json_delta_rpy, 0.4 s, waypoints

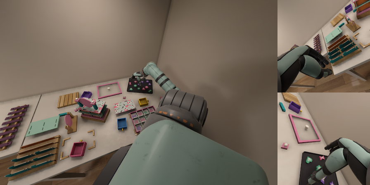R 362 -558 124, 8 7 -99, 99 -10 7, 60, tips 13 -11 103, 13 88 104, 5 37 63. L 423 238 196, 0 0 -100, -93 38 0, 14, tips 13 -26 105, 17 -52 106, 3 -52 106. Base. Head -59 46. Camera 65 -71 637, 31 -59 -75, -85 -52 5

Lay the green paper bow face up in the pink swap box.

{"right": {"position": {"x": -114.6, "y": -81.4, "z": -42.4}, "rotation": {"roll": -3.6, "pitch": 4.4, "yaw": -10.0}, "grip": 0.76, "thumb": {"thumb_x": -0.2, "thumb_y": 0.3, "thumb_z": 0.1}, "index": {"index_x": 0.4, "index_y": 1.4, "index_z": -0.1}, "middle": {"middle_x": 0.0, "middle_y": -0.4, "middle_z": 0.3}}, "left": {"position": {"x": 0.2, "y": 0.4, "z": -0.3}, "thumb": {"thumb_x": 0.0, "thumb_y": 0.2, "thumb_z": 0.0}, "index": {"index_x": 0.0, "index_y": -0.7, "index_z": 0.0}}, "head": {"pan": 0.1, "tilt": 0.0}}
